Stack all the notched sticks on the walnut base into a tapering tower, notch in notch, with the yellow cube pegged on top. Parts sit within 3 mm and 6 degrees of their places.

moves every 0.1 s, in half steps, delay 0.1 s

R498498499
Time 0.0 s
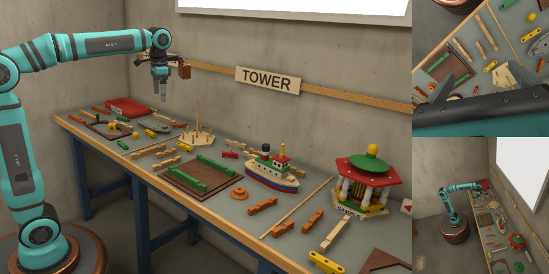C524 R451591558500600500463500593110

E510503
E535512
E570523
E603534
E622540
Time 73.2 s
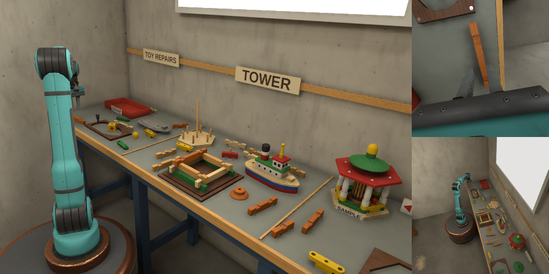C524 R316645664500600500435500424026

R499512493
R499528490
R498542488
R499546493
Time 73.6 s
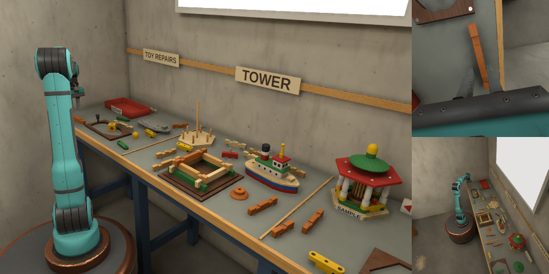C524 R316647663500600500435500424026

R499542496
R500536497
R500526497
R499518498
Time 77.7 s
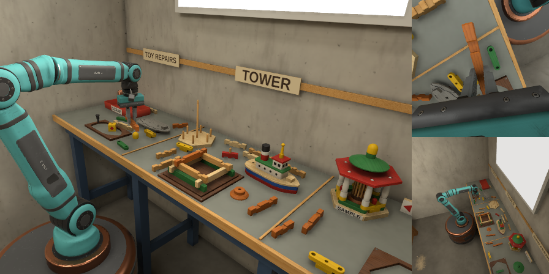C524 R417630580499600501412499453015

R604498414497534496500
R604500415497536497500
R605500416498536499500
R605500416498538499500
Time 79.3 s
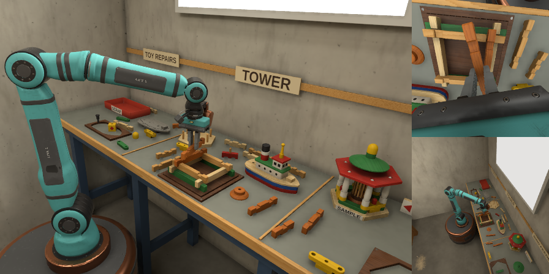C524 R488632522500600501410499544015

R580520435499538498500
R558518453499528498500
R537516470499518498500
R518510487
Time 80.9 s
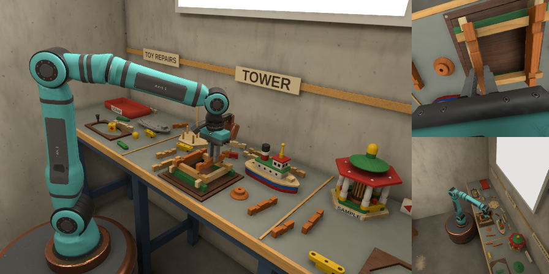C524 R508637507500600500428500569015

R496526499
R497528500
R497524500
R497518500
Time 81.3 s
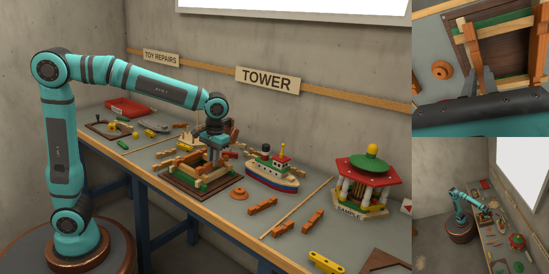C524 R507641506499600500428500570015

R497512500
R500508500500500500511
hold
hold
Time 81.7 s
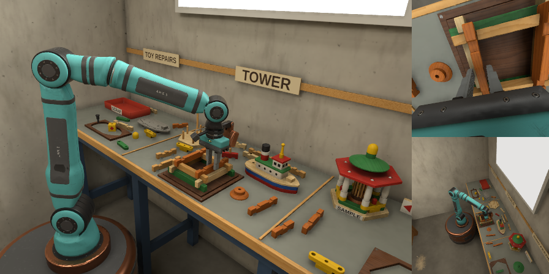C524 R507644506499600500428500570026

hold
R496494501
R496486501
R494472503
R489450511500504500500
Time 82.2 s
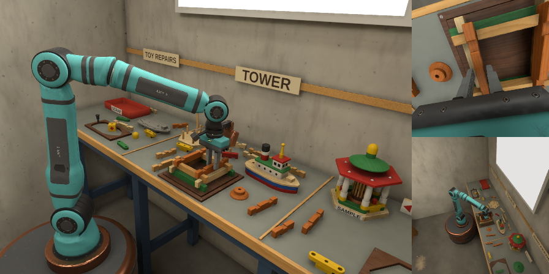C524 R507644506499600500428500570026

R478434524500508500500
R457428548500514500500
R440434570499520499500
R423448587500526500500
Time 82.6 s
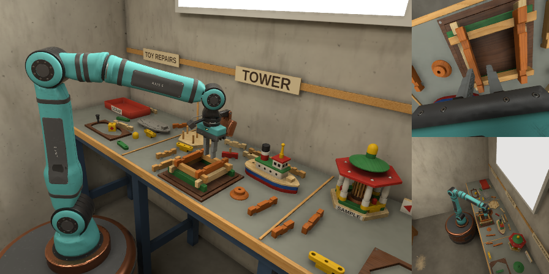C524 R503633511499600500432500574026

R415462596500530500500
R412474599501530498500
R411480601501530498500
R409484600500532500500
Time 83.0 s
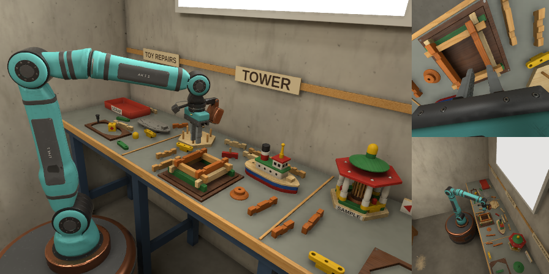C524 R488626528500600499446501584026

R411488601502532501500
R411490602502532501500
R410492601502530501500
R410494601502532501500
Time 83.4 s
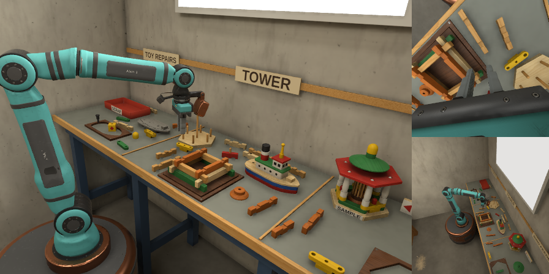C524 R475624544500600499462501592026

R410494601502532501500
R410496602502532501500
R410496603500530500500
R410498602500532500500
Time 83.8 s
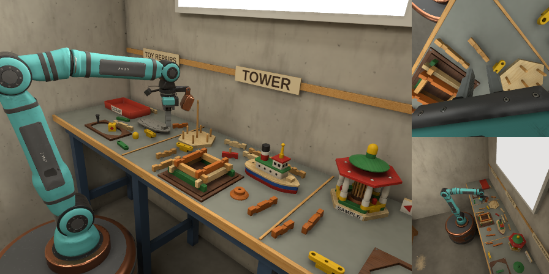C524 R459623562500600499480501598026

R409498601502532500500
R409498601502532500500
R410498601502532500500
R411498604502532502500
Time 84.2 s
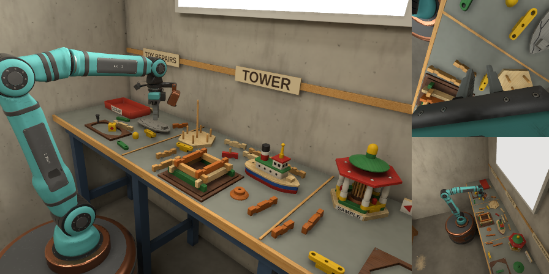C524 R441623582500600499502501600026

R410500602502532502500
R409502603502530502500
R410504602502530500500
R410504603502530500500
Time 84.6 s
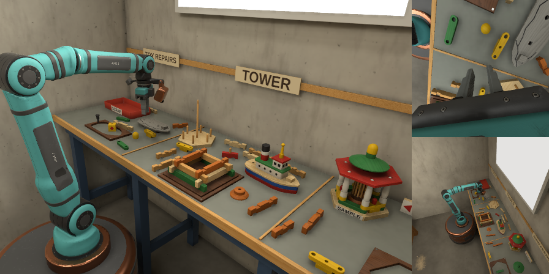C524 R425623600500600499521501598026

R412506603500532502500
R411508603501532502500
R410512603501532502500
R411518600503530501500
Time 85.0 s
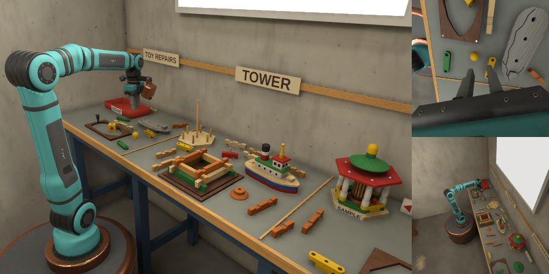C524 R410625618500600499540501592026

R411528598501530502500
R418542594501528502500
R426556584501526502500
R444572564503520501500
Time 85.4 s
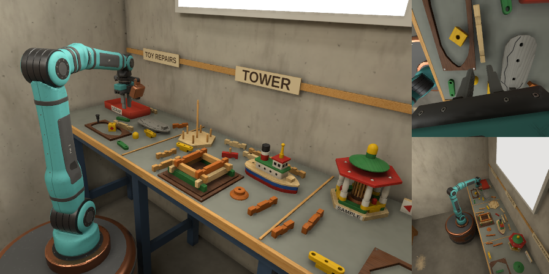C524 R395630636500600499555501583026

R461576542503514501500
R478566521
R490548510500504500500
R497524502
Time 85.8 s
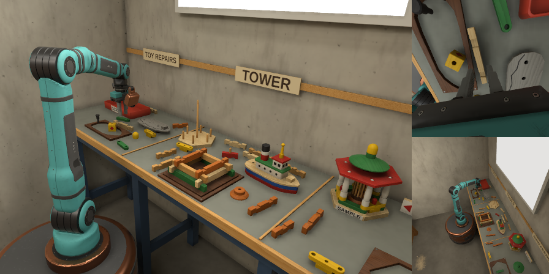C524 R388642643500600500562500579026

hold
hold
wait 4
R499496496
hold
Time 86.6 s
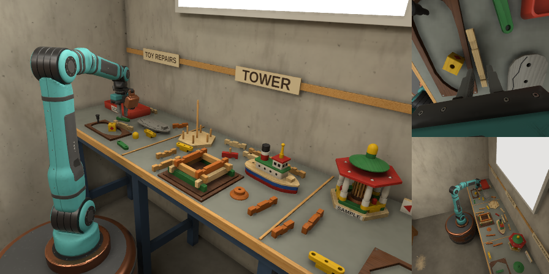C524 R388645643500600500563500578026

hold
R496514495
R494530492501498502500
R494544492
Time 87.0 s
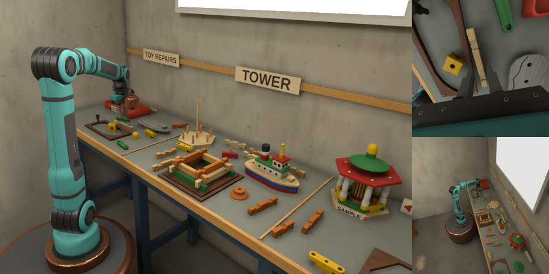C524 R388646643500600500563500578026

R495544494
R498542497
R499536498
R499526498
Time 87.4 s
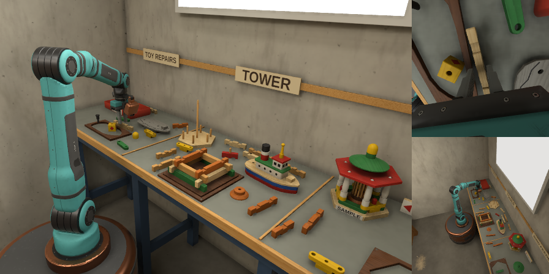C524 R387654642499600500562500579026

R499518498
R499508498
hold
hold
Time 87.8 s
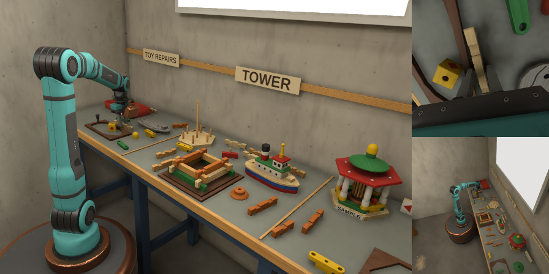C524 R387658642499600500562500579026

R500496497502500499474
hold
hold
R499498498
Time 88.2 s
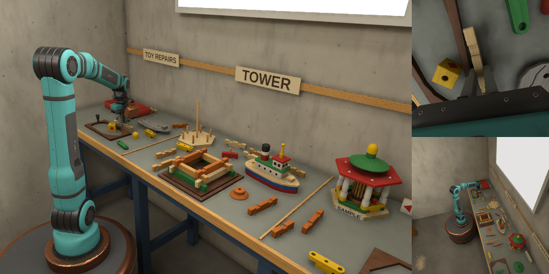C524 R387658642500600500562500579015

R499496498
R498486497
R501472494
R507446489
R518424481
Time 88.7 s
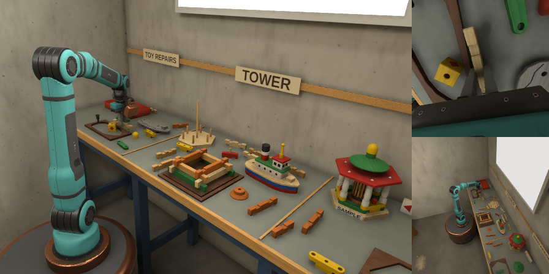C524 R387656642500600501562500579015

R536410462500502500500
R554412442
R571428426
R583446415499502498500
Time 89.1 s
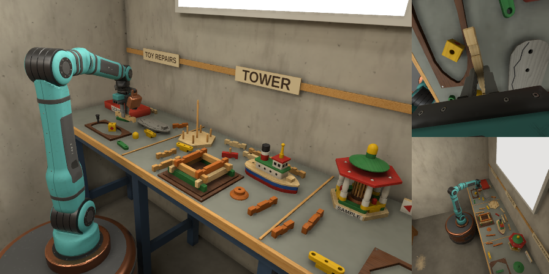C524 R394641635499600501563500578015

R591464409
R593474405499504498500
R594480403
R595484402
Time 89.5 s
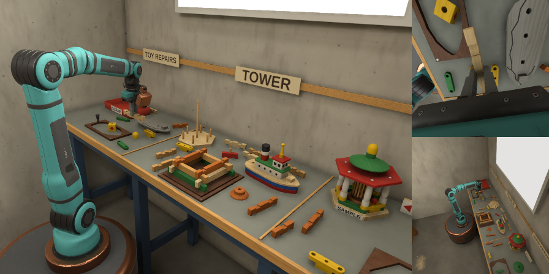C524 R410634620499600501564500577015

R596488402499502498500
R597492404
R597494404499502498500
R596494403499502498500
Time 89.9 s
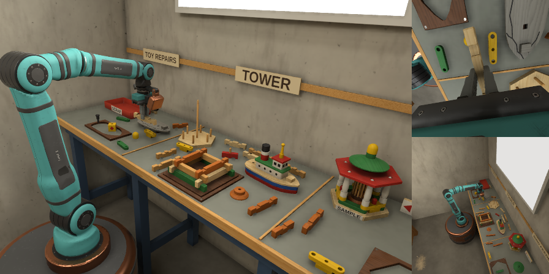C524 R425633605499600501565500576015

R596494403
R596496403499504498500
R597498404
R596498404
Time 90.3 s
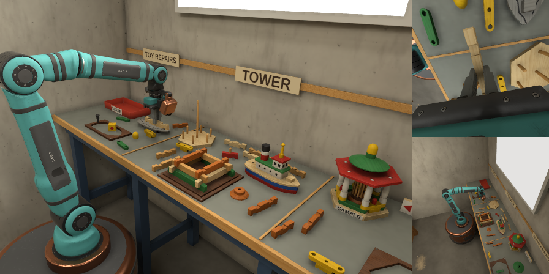C524 R444632586499600501566500575015

R597498404499502498500
R597498404
R597498404499502499500
R598498402499502499500
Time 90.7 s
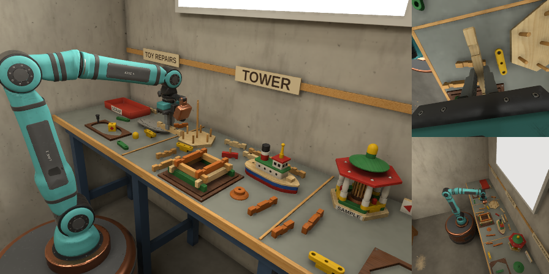C524 R459632571499600501567500575015

R597498402499504499500
R598500403
R596500404
R597500405499502499500
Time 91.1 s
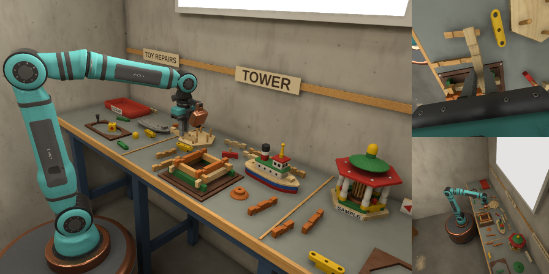C524 R479631552499600501568500573015

R597500404
R595502406499502499500
R587504412
R577504422497502500500
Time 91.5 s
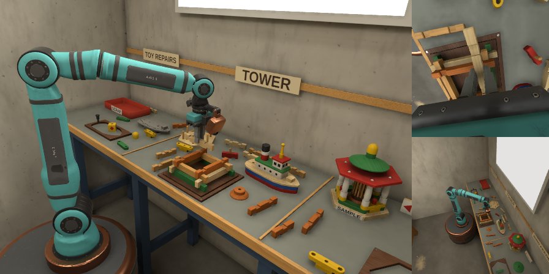C524 R496632535499600501569500573015

R557506443
R536506463499502499500
R516504482
hold
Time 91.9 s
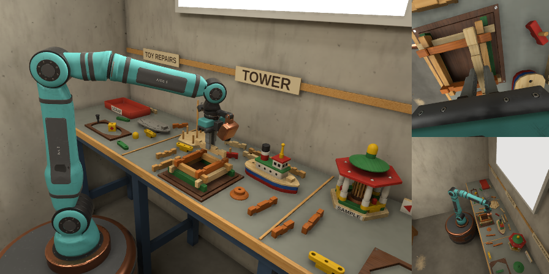C524 R505633526499600501570500572015

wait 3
R500498500
R500498503
hold
hold
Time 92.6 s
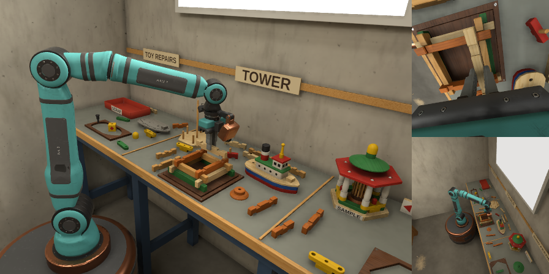C524 R506633525500600501570500572015

hold
R497508503
R497518503499500499500
R497528503
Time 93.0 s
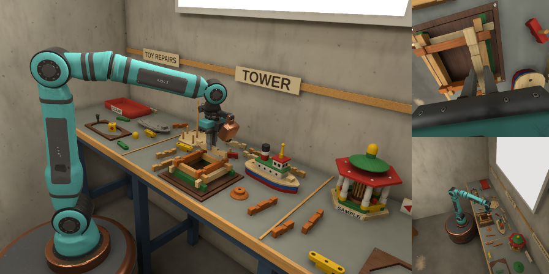C524 R506634526500600501570500572015

R497528503
R497524500
R497518500
R499512499
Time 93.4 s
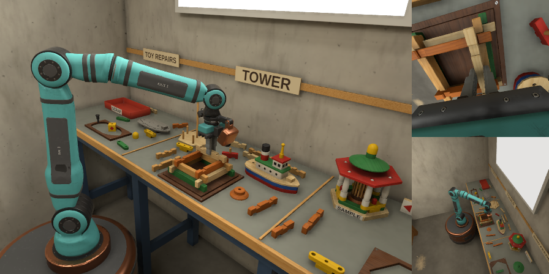C524 R506639526500600500570500572015

R499506501500500500511
R499502501
hold
hold
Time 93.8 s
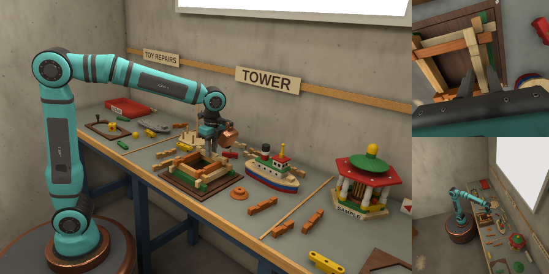C524 R506641526500600500570500572026

hold
R499488499
R500478500
R506460503
R515450510
R538450522
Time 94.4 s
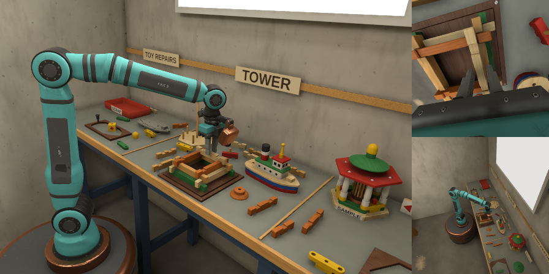C524 R506638526500600500570500572026

R562458532
R586472545500502500500
R600484551
R605494556500502500500
